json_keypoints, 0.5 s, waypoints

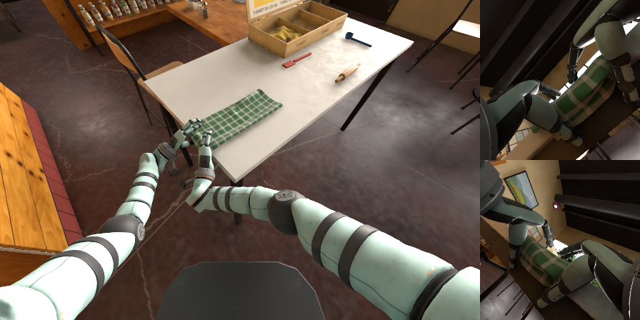R 580 113 748, 88 -9 -47, 47 -5 88, 81, tips 13 -10 103, 18 89 104, 3 90 105. L 632 157 752, 60 -72 -34, -22 26 -94, 81, tips 13 9 104, 18 -85 105, 3 -88 105. Base. Head 0 46. Camera 181 0 1281, 53 0 -85, 0 -100 0
{"right": {"points": [475.0, 123.4, 804.9, 556.5, 115.3, 703.9, 603.8, 110.1, 792.5], "thumb": [12.5, -10.4, 103.3], "index": [18.1, 88.7, 104.2], "middle": [3.3, 89.5, 105.1]}, "left": {"points": [560.1, 243.1, 793.0, 621.1, 169.8, 704.5, 643.4, 143.3, 799.0], "thumb": [12.9, 8.7, 103.9], "index": [18.0, -85.4, 105.5], "middle": [3.5, -87.8, 105.3]}, "base": [0.0, 0.0, 0.000], "head": [-0.001, 0.800]}

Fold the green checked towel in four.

{"right": {"points": [475.0, 123.6, 815.0, 556.6, 115.4, 714.0, 603.8, 110.2, 802.7], "thumb": [12.4, -10.2, 103.5], "index": [18.0, 88.9, 104.2], "middle": [3.4, 89.7, 105.1]}, "left": {"points": [558.5, 243.8, 802.6, 620.2, 170.3, 714.9, 642.4, 144.7, 809.1], "thumb": [13.2, 8.5, 103.8], "index": [18.1, -87.5, 105.4], "middle": [3.5, -88.0, 105.3]}, "base": [0.0, -0.3, 0.001]}
